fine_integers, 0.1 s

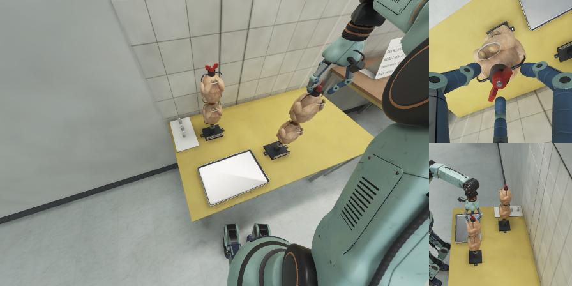R 499 -165 445, -1 0 -100, 61 80 0, 61, tips 0 -38 147, 33 20 146, -34 19 147. Base. Head 0 56. Camera 46 210 754, 56 0 -83, 0 -100 0
49874,-16524,44485,-10017,-29685,30,6115,0,-3799,14679,3346,1960,14645,-3375,1948,14655,0,0,0,0,9768

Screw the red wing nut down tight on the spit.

49974,-16425,44585,-10051,-29675,33,5226,0,-3378,14678,2992,1689,14644,-3010,1769,14654,-1,0,0,0,9760
